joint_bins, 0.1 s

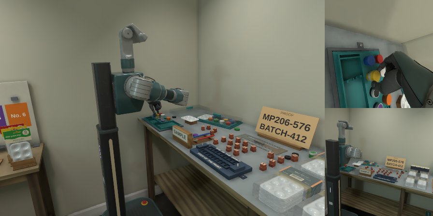R joints 71 -18 -96 99 -148 98 -115, 338 286 50, 22 -24 -95, 74 67 -1, 16, tips 15 25 124, 15 69 125, 7 44 68, -10 42 60, -21 40 55. Torso joints 636. Base. Camera -270 -1091 488, 42 87 -25, 90 -44 -4

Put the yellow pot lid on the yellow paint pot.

128 129 127 128 128 127 128 3 127 129 128 128 128 128 128 128 128 128 128 128 128 128 128 128 128 128 128
